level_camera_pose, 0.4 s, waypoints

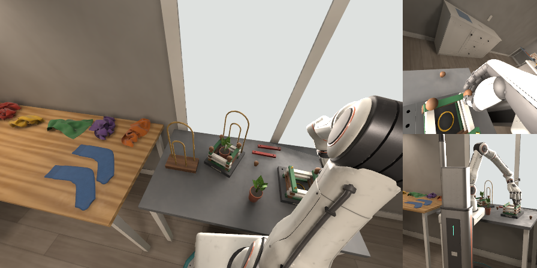R 532 649 317, 1 100 -1, 56 -1 -83, 15, tips 20 49 177, 34 82 178, 9 88 177, -14 57 87, -30 57 78. Base. Camera 792, 0 70 71, 100 0 0
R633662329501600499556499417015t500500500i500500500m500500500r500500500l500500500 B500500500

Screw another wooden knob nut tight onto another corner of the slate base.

R634662329500600499485499401000t504521493i498489497m500491497r499501495l500502496
